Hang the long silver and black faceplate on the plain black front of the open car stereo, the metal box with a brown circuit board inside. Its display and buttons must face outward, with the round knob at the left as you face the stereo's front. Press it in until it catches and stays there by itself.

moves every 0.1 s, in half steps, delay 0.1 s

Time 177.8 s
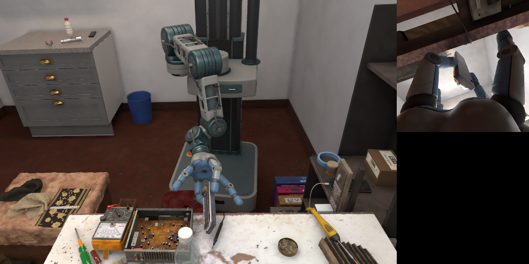C532 R503653407513510401552415498036t500473656i598500656m500528657r397500654e503585491

R524500498502502537500
R524500498500502538500
R527500499499500537500r504500502
R527502499500500536500
R530504499502500537500
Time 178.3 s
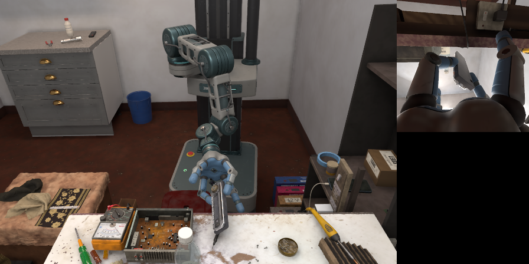C532 R509654406509514401578437498036t500473656i597500656m500528657r399500654e513584490

R533506499502500537500
R536506500502502537500
R536506500502502537500
R537506498502500537500
R536508497500500536500
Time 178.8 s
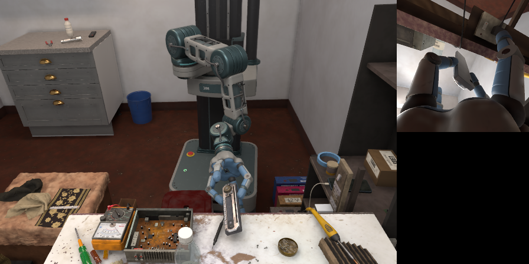C532 R518655406503518402594467497036t500473656i597500656m500528657r401500656e524585490

R534508498500500536500
R536506500500500536500
R530510499501500530500
R520520499499500521500
R510526500499502511500
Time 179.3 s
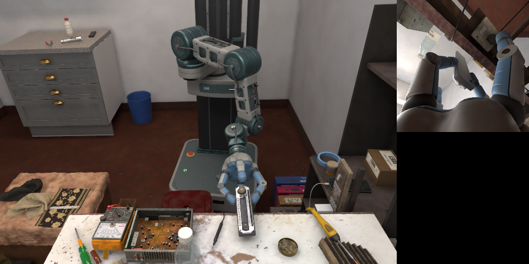C532 R526658405498519402600497497036t500473656i597500656m500528657r402500656e534588490

R504524499
R501516502500500500500
R498510501
R500504500
hold
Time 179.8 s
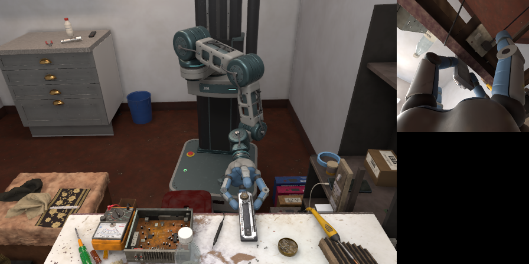C532 R527662405497518402600500497036t500473656i597500656m500528657r402500656e535593490

hold
hold
R500504503497500500500e493512511
R499510506493500501500e491528515
R499510508493500501500e494534518
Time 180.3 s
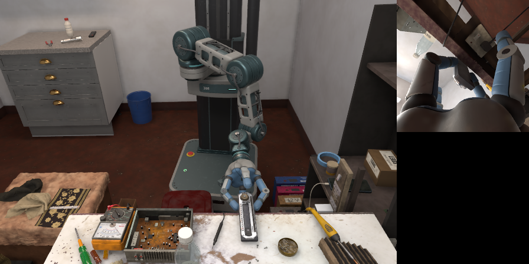C532 R527663406497516401600500497036t500473656i597500656m500528657r402500656e534595491

R501508507494500499500t500517493m500472485r501500500e494524515
Rt500506498m500490496e493512511
R498502501498500501500t500499500m500501500r499500500
Rt500497500m500503500r499500500
Rt500495500m500505500
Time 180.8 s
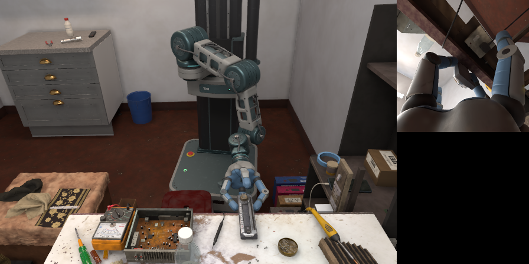C532 R527665407497514401600500497041t500471657i597500656m500531657r401500656e533599494

Rt500492500i513500493m500507500r488500493
Ri518500490r482500489
Ri518500489r482500488
Ri514500490r487500490
Rr491500492
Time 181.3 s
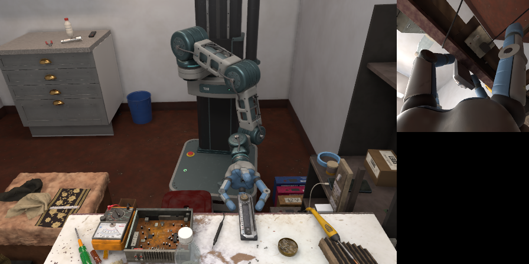C532 R527665407497514401600500497055t500463657i616500645m500537657r383500644e533599494

Rt500500501i506500495r493500494
Ri505500495
R500498500i504500496
R501490502504500499500
R501480502512500498500
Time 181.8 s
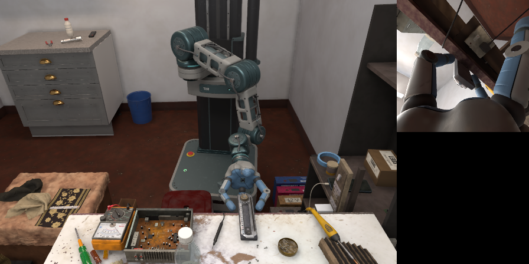C532 R527664407497515401600500497056t500463658i623500639m500537657r376500638e533597493

R501464504523500500500
R498450507531500501500
R492444506536500500500
R481446502537500498500
R463456492539502497500
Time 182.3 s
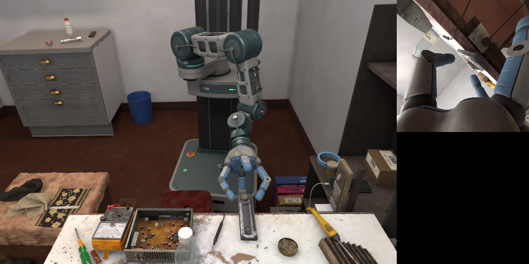C532 R526653408497539408600500497056t500463658i624500638m500537657r376500638e529565490

R443466479540502499500t500507500m500495501
R428476468537500498500t500513500m500489501
R422480463536498497500t500513499m500489500
R418482461536498497500t500508500m500487500
R416482459534498498500t500506500m500494500
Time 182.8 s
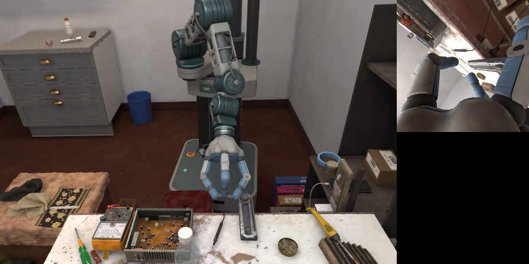C532 R505647400497569428600500495029t500477658i624500638m500525658r376500638e503544488

R416482459534500498500m500494500
R422486463534500498500t500503499m500495498
R438494465529500497500t500507497i497500503m500488495r504500504
R458506470523500500500t500501500i501500500m500499500r499500500
R480514478516500500500t500499501
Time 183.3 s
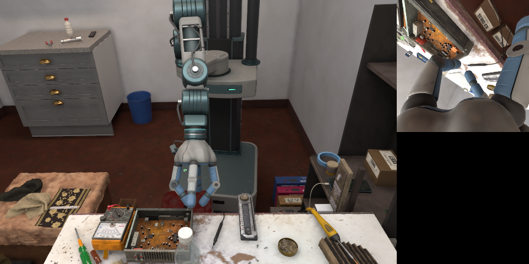C532 R490646393497584446600500495014t500483656i623500639m500516655r378500640e490546484

R492516486510500500500
R498512491
R501506494t500499500
R502502499
hold
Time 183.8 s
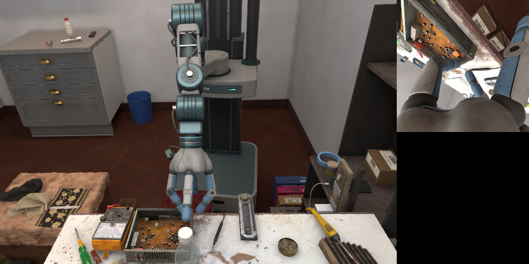C532 R489648390498586450600500496021t500480657i625500638m500520657r376500638e489549481

hold
R500508500
R500518500
R499526498
R499526498t500505500m500495500
R500524500
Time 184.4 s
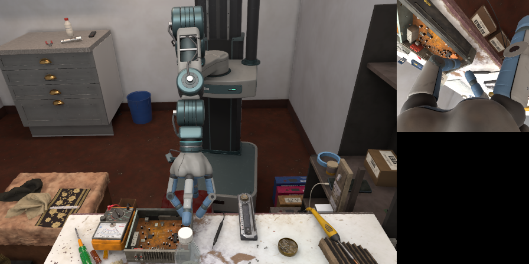C532 R489653390498586450600500495020t500480658i625500638m500520657r376500638e489552479

R500520500t500505500m500495500
R500512500t500505500m500495500
Rt500505500m500495500
Rt500505500m500495500
Rt500505500m500495500
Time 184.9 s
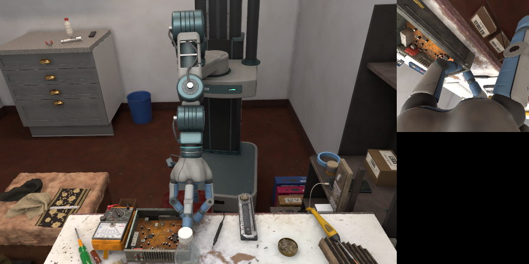C532 R489656390498586450600500495003t500489658i625500638m500511658r376500638e490553478

Rt500505500m500495500
Rt500502499m500498499
Rt500507495i498500502m500489493r502500501
Rt500514490i495500505m500478485r505500504
R505500506t500518488i493500506m500472480r507500506
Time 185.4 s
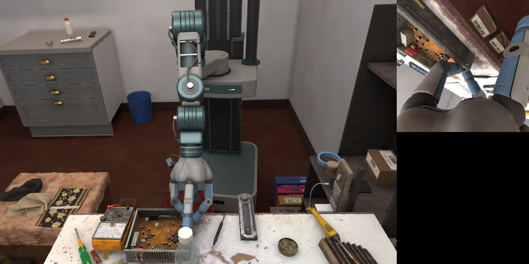C532 R489656390498586450600500495000t500492656i623500639m500508657r378500640e490553478

R510498512i493500506r507500505
R514498517502502499500i493500506r507500505
R515498519i493500505r507500505
R516498520500502500500i493500505r507500505
R517498522i494500504r507500505
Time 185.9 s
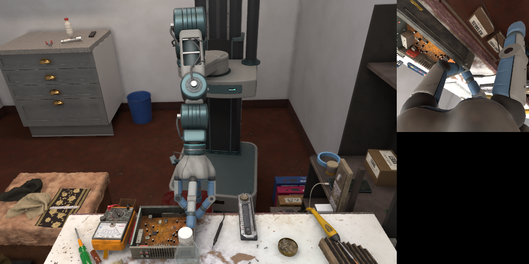C532 R492656394497587450600500494000t500493656i612500648m500508656r388500647e491551480

R515498522500502500500i493500505r507500505
R515498519500502500500i494500504r507500504
R514498517500502500500r508500504
R511498514i500500499r507500504
R507498509500502500500i500500499r506500503
